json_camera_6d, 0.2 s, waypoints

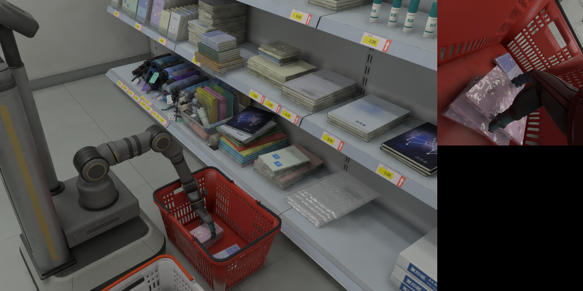R -52 377 1773, -3 86 51, 63 42 -66, 81, tips 12 -9 104, 18 88 105, 3 87 105. Base. Camera 1378, 0 -83 -56
{"arm": {"position": [-0.052, 0.377, 1.773], "rotation": [0.779, -0.298, 0.551, 0.626, 0.415, -0.660], "gripper": 0.081, "thumb": [0.012, -0.009, 0.104], "index": [0.018, 0.088, 0.105], "middle": [0.003, 0.087, 0.105]}, "base": [0.000, 0.000, 0.000]}

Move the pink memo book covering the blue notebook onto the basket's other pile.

{"arm": {"position": [-0.057, 0.380, 1.785], "rotation": [0.787, -0.285, 0.547, 0.615, 0.422, -0.666], "gripper": 0.069, "thumb": [0.012, 0.019, 0.107], "index": [0.018, 0.072, 0.108], "middle": [0.003, 0.075, 0.105]}, "base": [0.000, 0.000, 0.000]}
